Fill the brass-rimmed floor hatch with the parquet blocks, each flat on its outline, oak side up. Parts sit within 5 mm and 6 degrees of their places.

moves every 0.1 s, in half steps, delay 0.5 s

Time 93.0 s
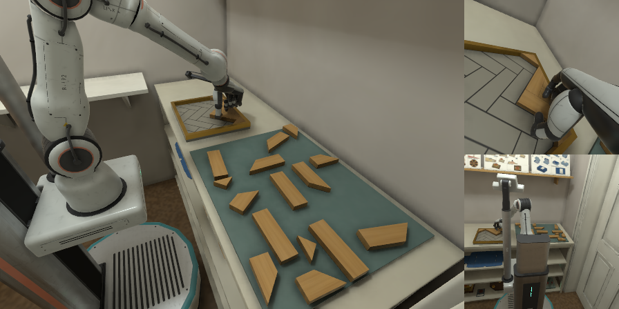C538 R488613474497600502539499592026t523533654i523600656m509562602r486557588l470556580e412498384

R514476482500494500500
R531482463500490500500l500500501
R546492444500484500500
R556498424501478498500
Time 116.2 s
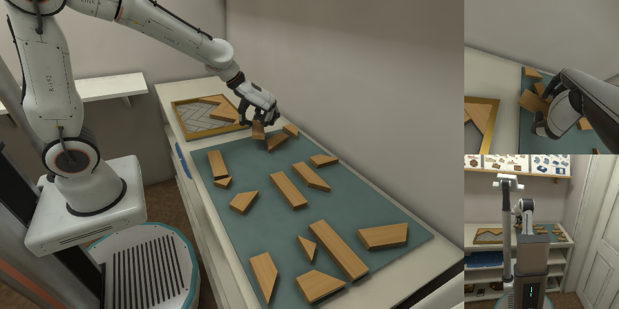C538 R519603437503600502600498491022t524537655i524596657m509564590r486562580l468559572e407496379

R404500611503516503500
R403500600503516503500
R405500590503514503500
R419502572503512503500
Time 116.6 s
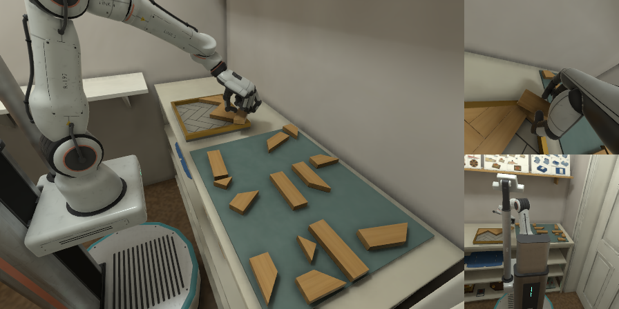C538 R501603467504600503597497476021t524537655i524596657m509564590r486562580l468559572e408498390

R439508550502508505500
R459514530500504504500
R483516510501502503500
R496514498
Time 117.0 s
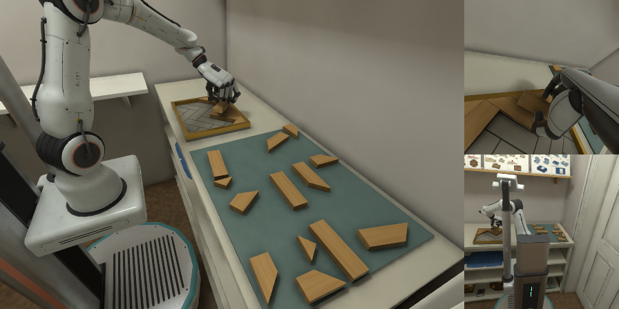C538 R481603489505600503594497465021t524537655i524596657m509564590r486562580l468559572e407503403

R502510496
R501506498501500503500
hold
hold
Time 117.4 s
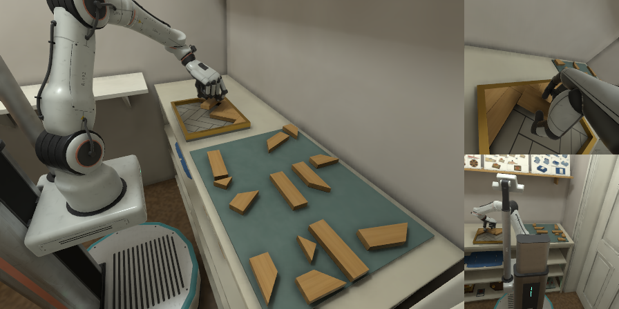C538 R473606495504600504592497461021t524537655i524596657m509564590r486562580l468559572e405506409

hold
hold
hold
R501498494
